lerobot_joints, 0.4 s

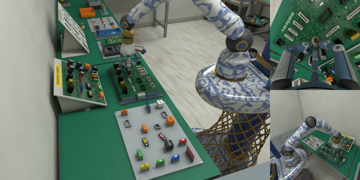R joints 17 42 -8 89 7 49 -52, 539 -201 82, 1 0 -100, 91 41 1, 23, tips 0 -19 146, 18 10 146, -17 10 147. Torso joints 535. Base. Camera 632 792 697, -10 -78 -62, -99 14 -2
{"j1.pos": 17.4, "j2.pos": 41.8, "j3.pos": -8.0, "j4.pos": 89.4, "j5.pos": 7.4, "j6.pos": 49.1, "j7.pos": -52.3, "grip.pos": 16, "thumb_x.pos": 0.0, "thumb_y.pos": -19.2, "thumb_z.pos": 146.3, "index_x.pos": 17.7, "index_y.pos": 10.1, "index_z.pos": 146.2, "middle_x.pos": -17.1, "middle_y.pos": 9.7, "middle_z.pos": 146.6, "t1.pos": 535.2, "forward.pos": 0.0, "left.pos": 0.0, "turn_left.pos": 0.0}

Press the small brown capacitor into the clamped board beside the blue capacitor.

{"j1.pos": 17.4, "j2.pos": 42.0, "j3.pos": -7.9, "j4.pos": 89.4, "j5.pos": 7.5, "j6.pos": 49.0, "j7.pos": -52.3, "grip.pos": 7, "thumb_x.pos": 0.0, "thumb_y.pos": -12.3, "thumb_z.pos": 146.3, "index_x.pos": 11.5, "index_y.pos": 6.9, "index_z.pos": 146.3, "middle_x.pos": -10.0, "middle_y.pos": 5.9, "middle_z.pos": 146.5, "t1.pos": 535.3, "forward.pos": 0.1, "left.pos": 0.0, "turn_left.pos": 0.0}
